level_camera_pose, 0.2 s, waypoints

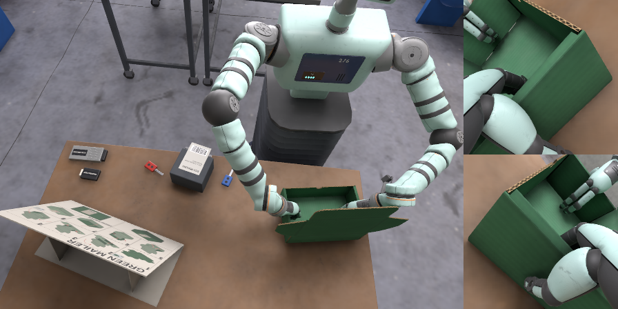R 222 991 364, -3 100 -1, 100 3 4, 12, tips 12 31 102, 15 55 105, 3 56 104. L 456 1001 376, 16 99 1, 99 -17 4, 67, tips 13 1 104, 18 -79 105, 3 -79 105. Base. Camera 1023, 4 86 52, 100 -4 0
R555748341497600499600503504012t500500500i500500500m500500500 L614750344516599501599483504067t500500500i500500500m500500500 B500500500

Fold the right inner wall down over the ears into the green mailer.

R556748341497600500600503504000t505532481i502477490m501495498 L614750344518598501598482504066t500498501m500500501
